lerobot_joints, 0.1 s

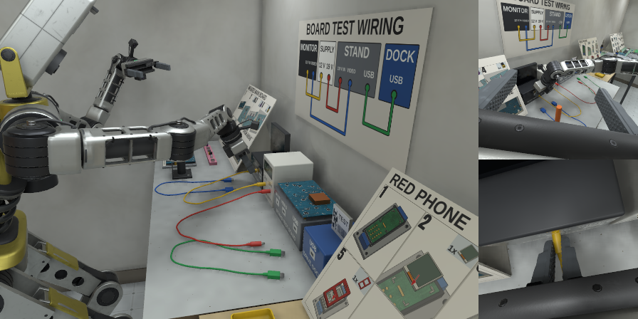R joints 83 -2 -83 45 -126 78 67, 652 -27 54, 45 -14 -88, -31 -95 0, 10. L joints 45 45 15 93 -63 91 -40, 444 298 359, 34 -94 -7, -93 -33 -13, 110. Torso joints 280. Base. Camera 86 -961 480, 46 82 -34, 87 -49 0
{"right_j1.pos": 83.0, "right_j2.pos": -2.1, "right_j3.pos": -82.6, "right_j4.pos": 44.6, "right_j5.pos": -126.0, "right_j6.pos": 78.3, "right_j7.pos": 66.8, "right_grip.pos": 10, "left_j1.pos": 45.3, "left_j2.pos": 44.8, "left_j3.pos": 15.1, "left_j4.pos": 93.0, "left_j5.pos": -63.0, "left_j6.pos": 91.0, "left_j7.pos": -40.3, "left_grip.pos": 100, "t1.pos": 280.5, "forward.pos": 0.0, "left.pos": 0.0, "turn_left.pos": 0.0}

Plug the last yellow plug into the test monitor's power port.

{"right_j1.pos": 83.0, "right_j2.pos": -2.0, "right_j3.pos": -82.7, "right_j4.pos": 45.1, "right_j5.pos": -126.0, "right_j6.pos": 78.8, "right_j7.pos": 67.1, "right_grip.pos": 0, "left_j1.pos": 45.2, "left_j2.pos": 44.8, "left_j3.pos": 15.2, "left_j4.pos": 93.1, "left_j5.pos": -63.0, "left_j6.pos": 91.0, "left_j7.pos": -40.2, "left_grip.pos": 100, "t1.pos": 280.5, "forward.pos": 0.1, "left.pos": 0.0, "turn_left.pos": 0.0}
